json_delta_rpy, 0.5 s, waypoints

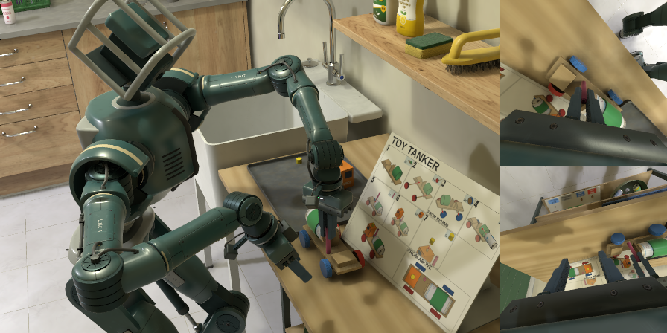R 446 -229 144, 45 28 -85, -52 85 1, 54. L 481 -29 95, 0 -1 -100, -87 49 0, 10. Base. Camera 652 -1309 1005, -23 84 -49, 97 22 -7

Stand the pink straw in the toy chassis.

{"right": {"position": {"x": -0.3, "y": 0.2, "z": 0.5}, "rotation": {"roll": 0.8, "pitch": -0.1, "yaw": 0.1}}, "left": {"position": {"x": -0.1, "y": -0.2, "z": 0.4}, "rotation": {"roll": 0.3, "pitch": 0.3, "yaw": 0.0}, "grip": 0.25}, "base": {"forward": -0.4, "left": -0.2, "turn_left": 0.0}}
